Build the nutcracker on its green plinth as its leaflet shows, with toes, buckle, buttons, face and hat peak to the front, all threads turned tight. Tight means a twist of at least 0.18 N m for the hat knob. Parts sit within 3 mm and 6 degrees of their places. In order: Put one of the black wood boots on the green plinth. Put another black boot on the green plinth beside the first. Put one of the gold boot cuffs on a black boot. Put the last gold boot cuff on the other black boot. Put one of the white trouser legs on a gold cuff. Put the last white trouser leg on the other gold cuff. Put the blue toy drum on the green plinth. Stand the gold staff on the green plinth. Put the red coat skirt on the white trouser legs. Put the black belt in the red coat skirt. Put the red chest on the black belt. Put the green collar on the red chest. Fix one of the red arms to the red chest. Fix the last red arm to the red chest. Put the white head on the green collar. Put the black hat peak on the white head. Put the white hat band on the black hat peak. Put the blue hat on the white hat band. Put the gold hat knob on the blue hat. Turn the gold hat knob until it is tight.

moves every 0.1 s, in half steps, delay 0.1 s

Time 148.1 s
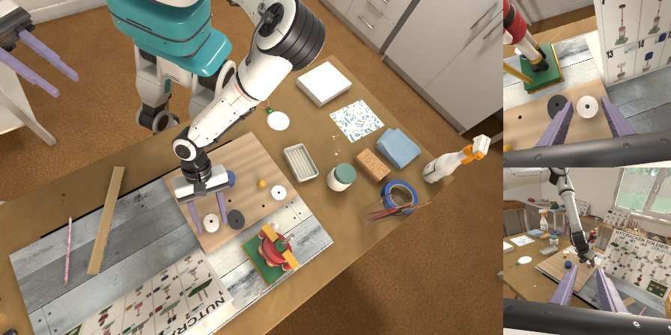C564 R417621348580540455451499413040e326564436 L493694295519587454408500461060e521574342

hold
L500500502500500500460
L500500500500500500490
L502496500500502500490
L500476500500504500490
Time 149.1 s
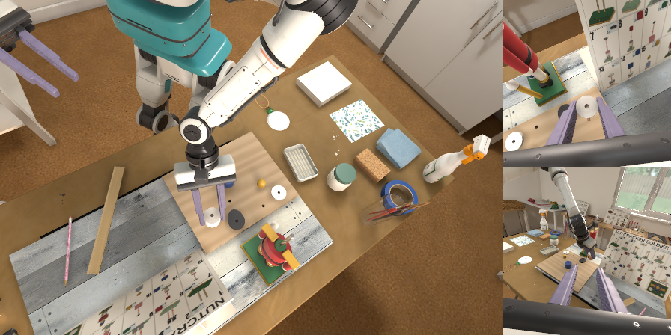C564 R417622348580540455451499413040e325564436 L493674294510587451402499479041e530563350

L520390487500548498500e558438587
L524404485502544498500e543450579
L529408482500542498500
L531412478500542500500e578530560
L533418479500544498500e592578546
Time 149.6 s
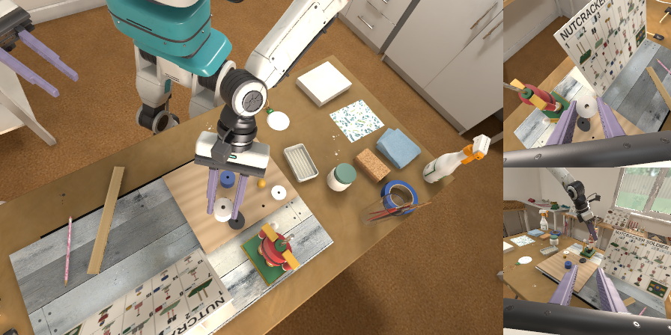C564 R417621348580540455451499413040e326564436 L500645291489587451402500521041e548550372

L540416475500548498500e575590529
L549410469500550498500e545572513
L560406464500552498500
L572412460500550498500
L577428457498544498500
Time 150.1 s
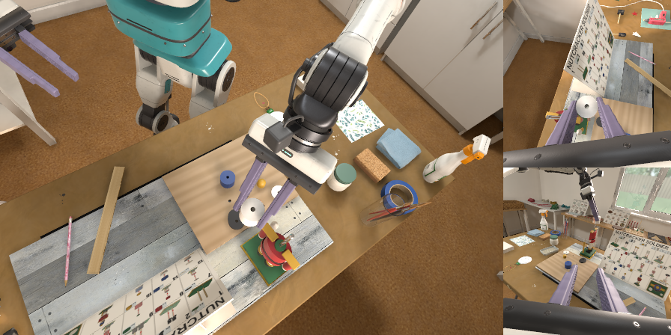C564 R417621348580540455451499413040e326564436 L513621283469587461422499562041e564568379

L573452456498536498500
L560480464498526498500
L538506475498516498500
L520516487498508498500
L509510495
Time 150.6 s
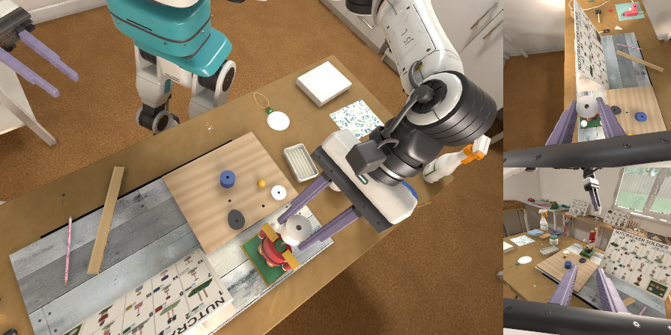C564 R417621348580540455451499413040e326564436 L528614274460587471440500580041e556566369

L502502498498500500500
hold
hold
L500504500500494500500
L500506500500488500500
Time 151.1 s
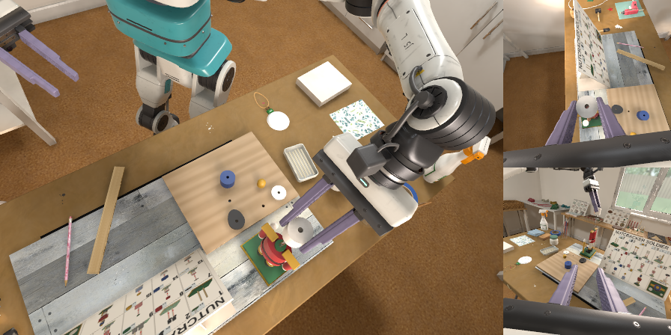C564 R417621348580540455451499413040e326564436 L529615274460587470441501580041e556567368

L500506500500490500500
L500506500
L500508500
L500508500
L500508500
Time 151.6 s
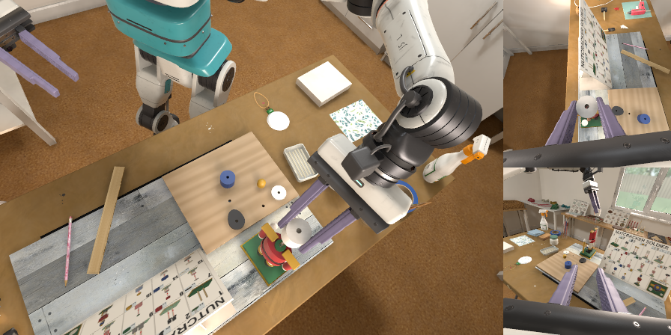C564 R417621348580540455451499413040e326564436 L529617274462587468436501577041e558568370

L500512500
L500528500
L500544500
L500564500
L500578500
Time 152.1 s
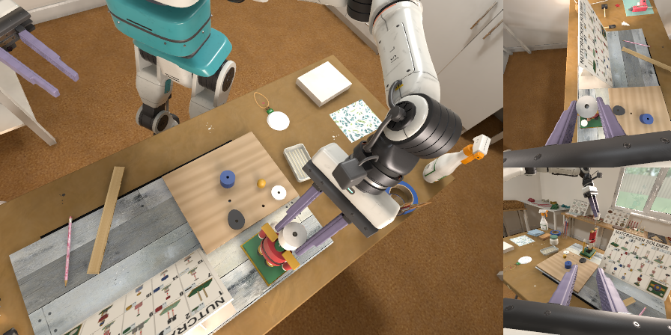C564 R417621348580540455451499413040e326564436 L529624274462587468436501577041e559570370

L500574500
L500562500
L500544500
L502530500
L502514500
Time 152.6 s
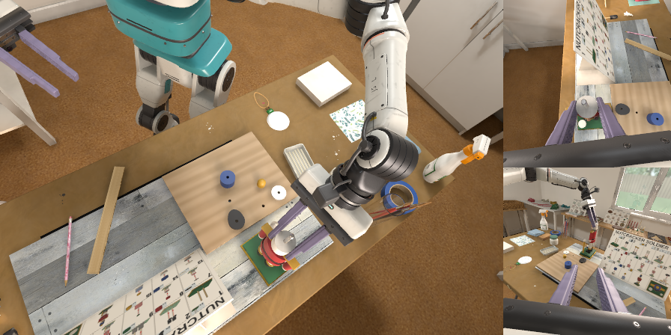C564 R417621348580540455451499413040e326564436 L529641274462587468436501577041e561577370

hold
hold
L500502500500500500515
hold
hold
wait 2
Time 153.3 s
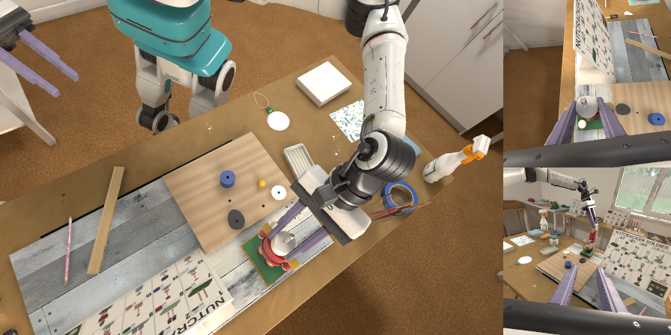C564 R417621348580540455451499413040e326564436 L529642274462587468436501577053e562578370

hold
L504498503
L518492515
L534486529502498500500e528546528
L531492537502494500500e532600529
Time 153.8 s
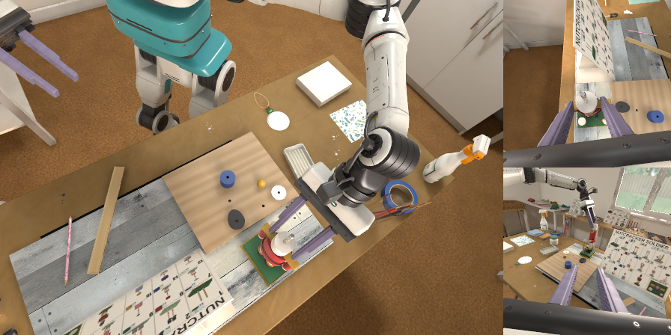C564 R417621348580540455451499413040e326564436 L532641276462587468436501577056e563580372

L512504528502490498500
L497508518502488498500
L505506521502486498500e491590505
L510506526502484498500e492572511
L497522532505474497500e493566519
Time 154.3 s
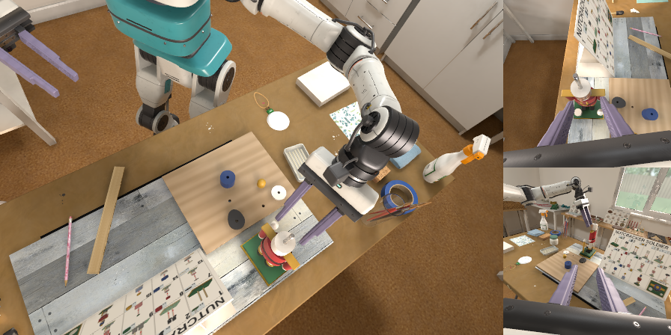C564 R417622348580540455451499413040e326564436 L535641283466587465428500570056e566607376

L474548541507456495500
L456564542507440495500
L448566537508434497500
L445566528508434499510
L444570524510434499500e491500480
